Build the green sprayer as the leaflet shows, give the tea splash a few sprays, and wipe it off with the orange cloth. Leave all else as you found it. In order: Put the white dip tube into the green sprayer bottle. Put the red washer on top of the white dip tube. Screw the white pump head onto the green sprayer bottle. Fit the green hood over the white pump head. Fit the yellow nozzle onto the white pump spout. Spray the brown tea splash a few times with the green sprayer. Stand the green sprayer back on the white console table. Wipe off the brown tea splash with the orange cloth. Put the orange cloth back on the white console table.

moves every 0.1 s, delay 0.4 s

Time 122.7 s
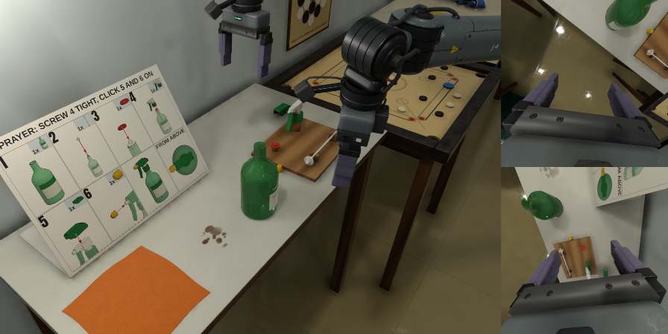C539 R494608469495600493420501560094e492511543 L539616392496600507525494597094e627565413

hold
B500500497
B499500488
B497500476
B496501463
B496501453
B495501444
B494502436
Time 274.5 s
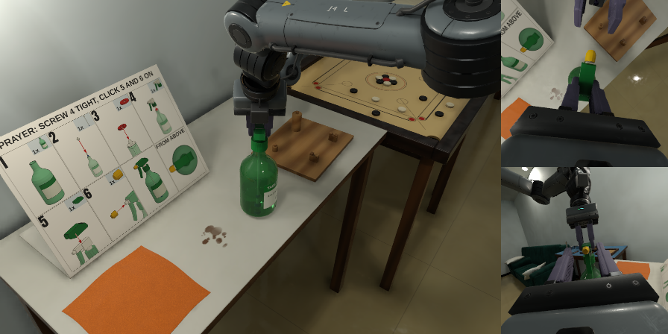C539 R504619454498471404400500502045e546576551 L503623430501593538600500497022e557546357

hold
hold
hold
hold
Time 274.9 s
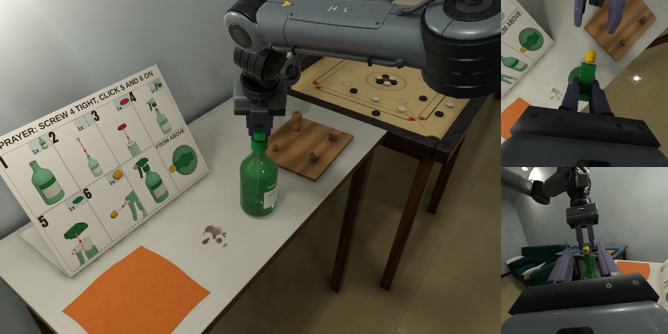C539 R504619454498471404400500502045e546576551 L503623430501593538600500497022e557546357

hold
hold
hold
hold
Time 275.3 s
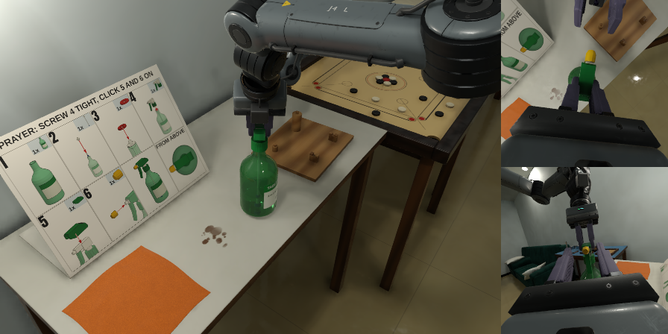C539 R504619454498471404400500502045e546576551 L503623430501593538600500497022e557546357

hold
hold
hold
hold
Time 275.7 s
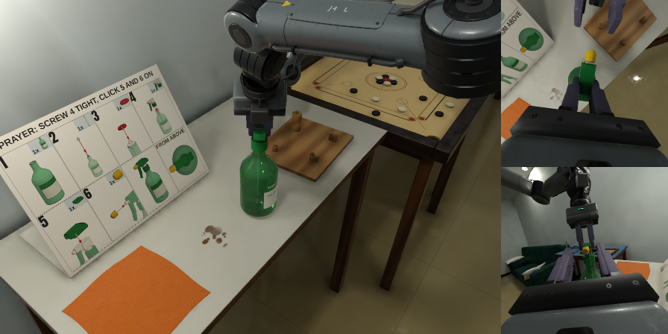C539 R504619454498471404400500502045e546576551 L503623430501593538600500497022e557546357

hold
hold
hold
hold
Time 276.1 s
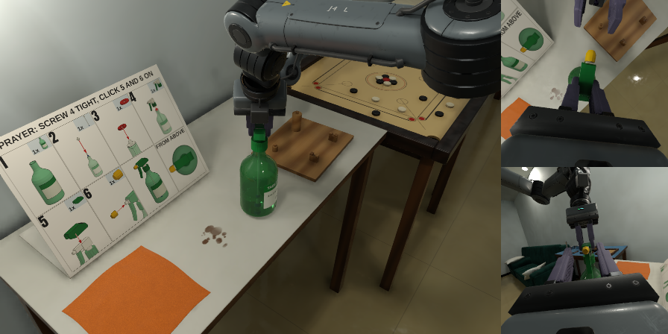C539 R504619454498471404400500502045e546576551 L503623430501593538600500497022e557546357

hold
hold
hold
hold
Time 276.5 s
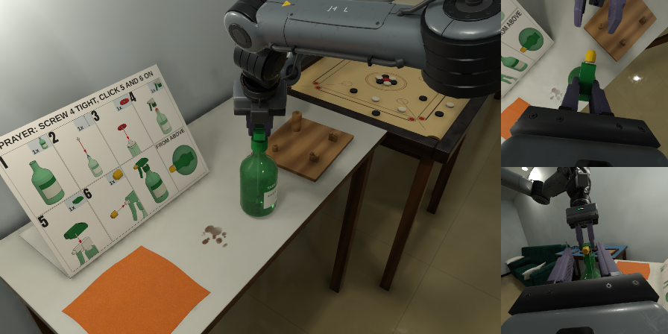C539 R504619454498471404400500502045e546576551 L503623430501593538600500497022e557546357

hold
hold
hold
hold
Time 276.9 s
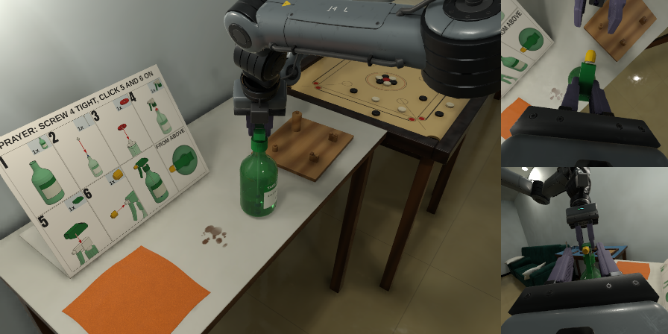C539 R504619454498471404400500502045e546576551 L503623430501593538600500497022e557546357

hold
hold
hold
hold
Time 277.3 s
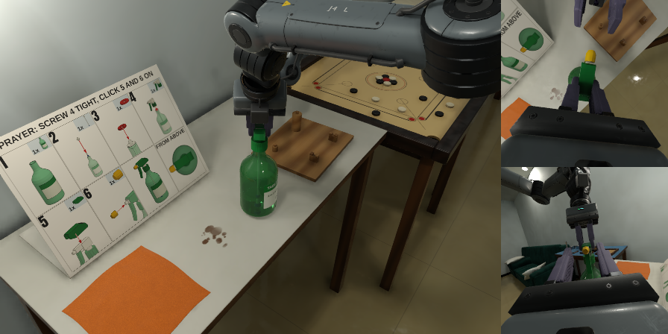C539 R504619454498471404400500502045e546576551 L503623430501593538600500497022e557546357

hold
hold
hold
hold
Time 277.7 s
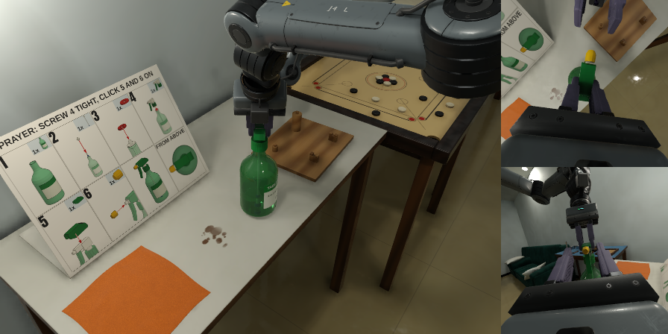C539 R504619454498471404400500502045e546576551 L503623430501593538600500497022e557546357

hold
hold
hold
hold
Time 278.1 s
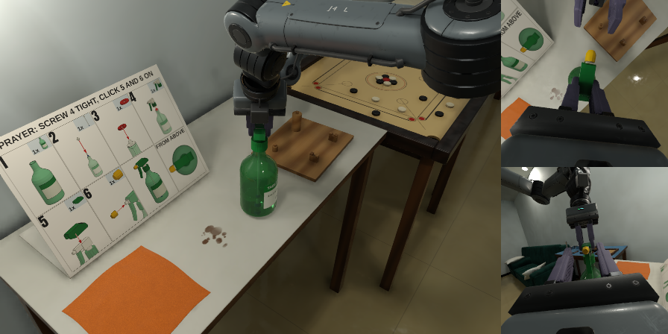C539 R504619454498471404400500502045e546576551 L503623430501593538600500497022e557546357

hold
hold
hold
hold
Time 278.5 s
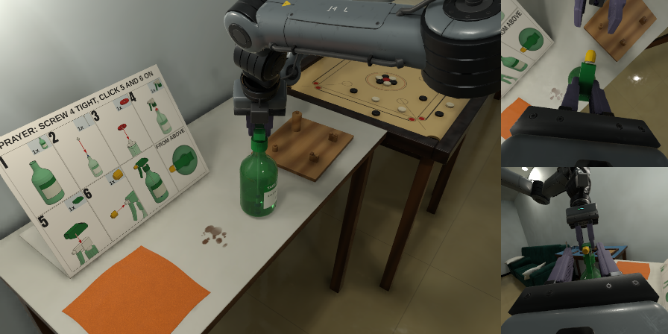C539 R504619454498471404400500502045e546576551 L503623430501593538600500497022e557546357

hold
hold
hold
hold
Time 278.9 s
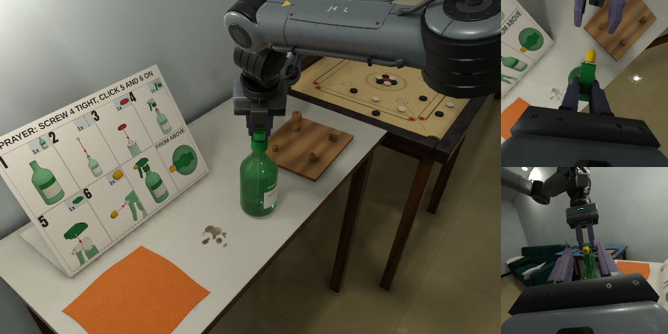C539 R504619454498471404400500502045e546576551 L503623430501593538600500497022e557546357

hold
hold
hold
hold
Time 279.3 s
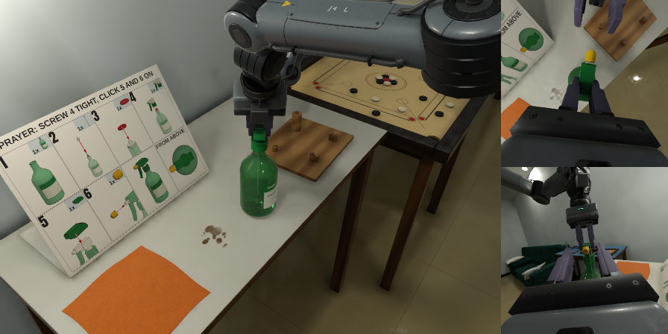C539 R504619454498471404400500502045e546576551 L503623430501593538600500497022e557546357

hold
hold
hold
hold
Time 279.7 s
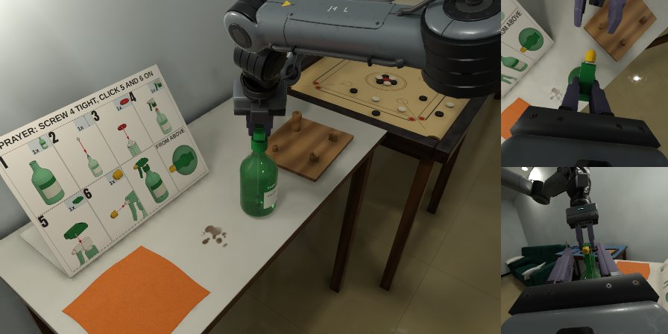C539 R504619454498471404400500502045e546576551 L503623430501593538600500497022e557546357

hold
hold
hold
hold
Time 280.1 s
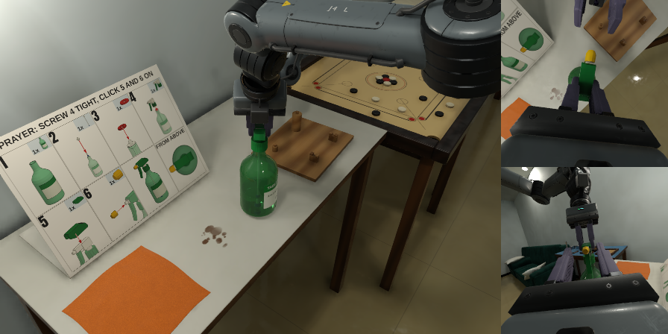C539 R504619454498471404400500502045e546576551 L503623430501593538600500497022e557546357

hold
hold
hold
hold
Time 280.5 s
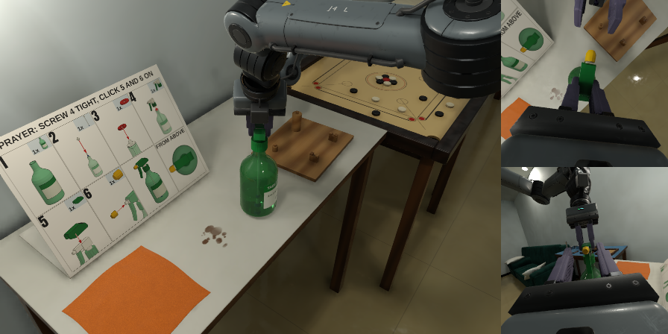C539 R504619454498471404400500502045e546576551 L503623430501593538600500497022e557546357

hold
hold
hold
hold
